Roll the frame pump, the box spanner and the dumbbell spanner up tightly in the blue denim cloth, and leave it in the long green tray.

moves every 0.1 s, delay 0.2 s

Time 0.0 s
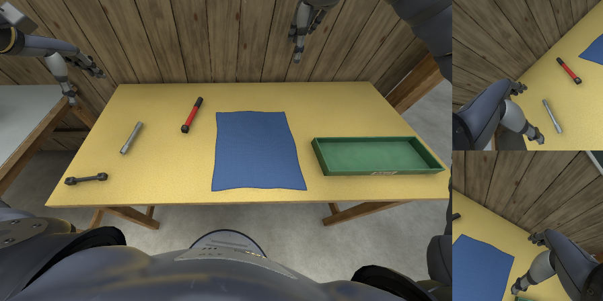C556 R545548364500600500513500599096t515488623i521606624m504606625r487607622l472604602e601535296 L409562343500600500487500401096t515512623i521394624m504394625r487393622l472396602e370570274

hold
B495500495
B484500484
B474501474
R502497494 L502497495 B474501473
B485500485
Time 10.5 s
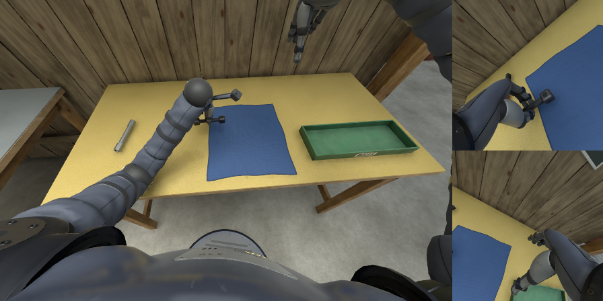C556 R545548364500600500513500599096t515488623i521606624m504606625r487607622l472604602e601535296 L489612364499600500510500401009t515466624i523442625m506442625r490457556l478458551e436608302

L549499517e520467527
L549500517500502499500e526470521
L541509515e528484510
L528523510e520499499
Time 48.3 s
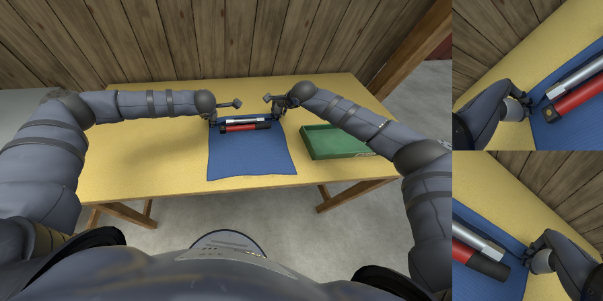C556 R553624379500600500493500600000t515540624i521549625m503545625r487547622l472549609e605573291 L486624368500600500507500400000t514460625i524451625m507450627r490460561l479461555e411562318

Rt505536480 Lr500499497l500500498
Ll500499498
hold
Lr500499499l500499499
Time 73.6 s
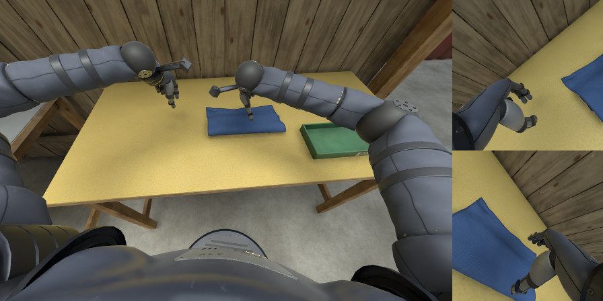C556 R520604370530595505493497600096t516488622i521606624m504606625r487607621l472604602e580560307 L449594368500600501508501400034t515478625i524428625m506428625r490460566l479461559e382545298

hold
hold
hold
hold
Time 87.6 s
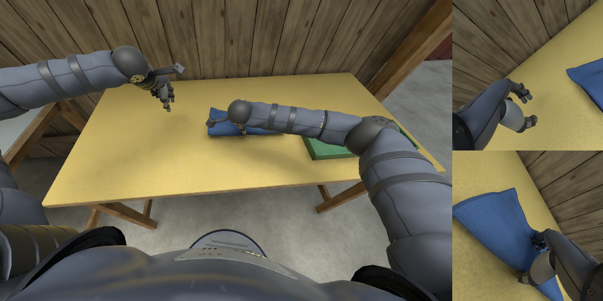C556 R519625363531595505493498600059t515512624i520586625m504586626r487588621l473581609e581570305 L448596366500600500508500400034t515478625i524428625m506428625r490460566l479461559e381545297

R500480501
R499478500
R499473500t501522497
R499472500t501522497i500486499m500490499
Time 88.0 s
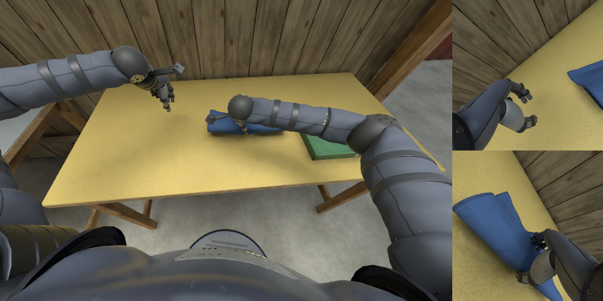C556 R519619363531595505493498600058t516513624i520585625m504586626r487587622l473581609e581568305 L448596366500600500508500400034t515478625i524428625m506428625r490460566l479461559e381545296

R500473500
R500478499
R500486499l500499500
hold
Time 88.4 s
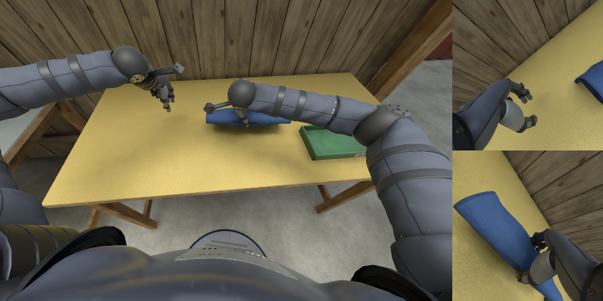C556 R519608363531595505493498600058t516513624i520585625m504585626r487587622l473581609e582562306 L448596366500600500508500400034t515478625i524428625m506428625r490460566l479461559e381545296

hold
hold
hold
hold
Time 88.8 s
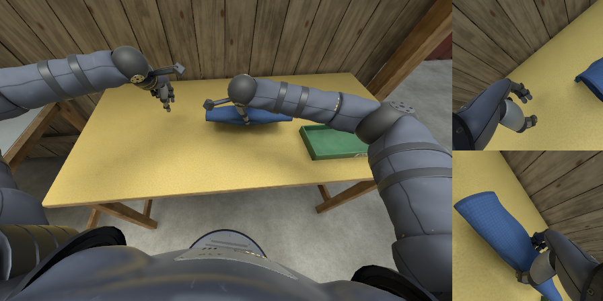C556 R519607363531595505493498600058t516513624i520585625m504585626r487587622l472580609e582561306 L448596366500600500508500400034t515478625i524428625m506428625r490460566l479461559e381545296

hold
hold
hold
hold
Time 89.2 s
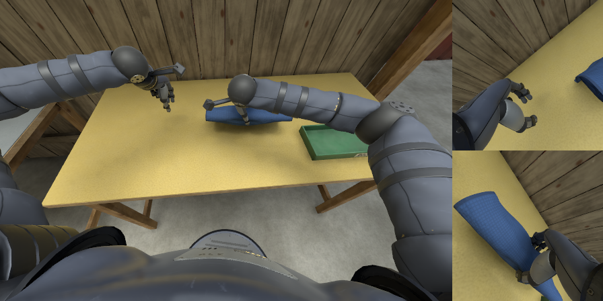C556 R519607363531595505493498600058t516513624i520585625m504585626r487587622l472580609e582561306 L448596366500600500508500400034t515478625i524428625m506428625r490460566l479461559e381545296

hold
R500498500
hold
hold
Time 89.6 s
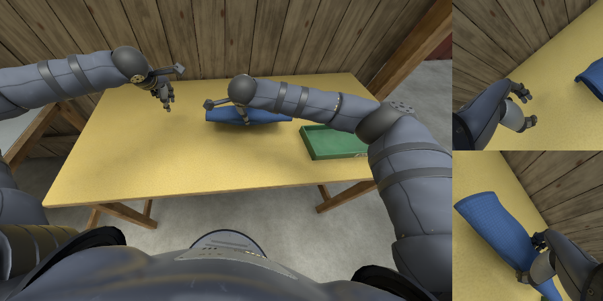C556 R519607363531595505493498600058t516513624i520585625m504585626r487587622l472580609e582561306 L448596366500600500508500400034t515478625i524428625m506428625r490460566l479461559e381545296

hold
hold
hold
hold
hold
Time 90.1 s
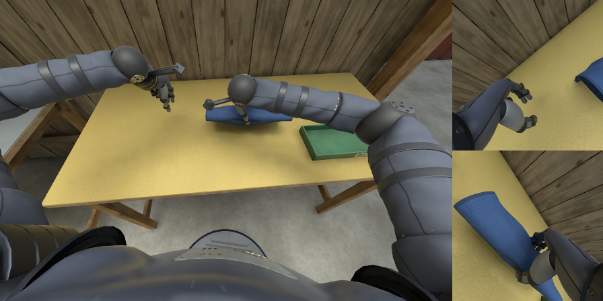C556 R519607363531595505493498600058t516513624i520585625m504585626r487587622l472580609e582561306 L448596366500600500508500400034t515478625i524428625m506428625r490460566l479461559e381545296

R510493495
R520487491
R528484488
R532484486e532496486
R535487485500499500500
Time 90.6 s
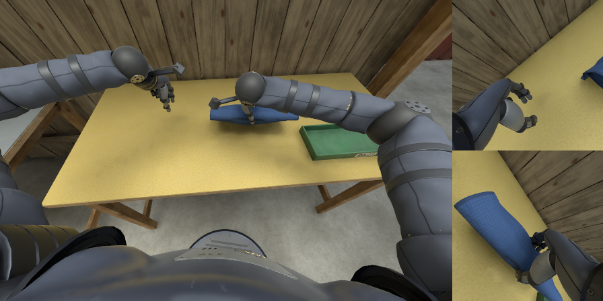C556 R527603360531595505492497600058t517513624i521585625m504585626r487587622l472580609e590559303 L448596366500600500507500400034t515478625i524428625m506428625r490460566l479461559e381545296

R538491484
R541495483
R543498482
R543499482500499500500
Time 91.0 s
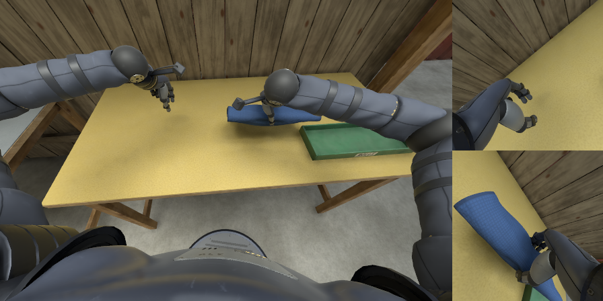C556 R544599353531595505491497600058t517513624i521585625m504585626r487587622l472580609e606558294 L448596366500600500507500400034t515478625i524428625m506428625r490460566l479461559e381545296

R542499482
R542499482
R543499482
R543499482499499500500
